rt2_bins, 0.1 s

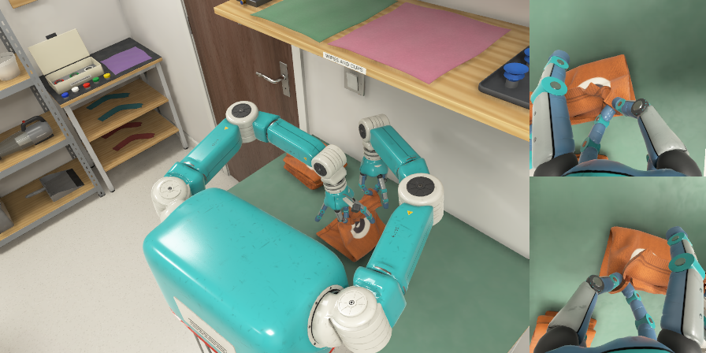R 518 -39 951, -12 -11 -99, -82 57 4, 0, tips 0 -1 122, 76 0 122, 0 12 122, -75 0 122. L 376 -28 949, 3 -20 -98, -92 -38 5, 0, tips 0 -1 121, 76 0 122, 0 -12 122, -83 0 119. Base. Camera -290 -472 1895, 49 55 -68, 65 -75 -14

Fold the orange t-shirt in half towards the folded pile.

0 127 122 128 128 128 124 255 128 128 128 128 128 128 128 128 128 128 128 128 127 123 128 128 128 124 255 128 128 128 128 128 128 128 128 128 128 128 128 128 127 132
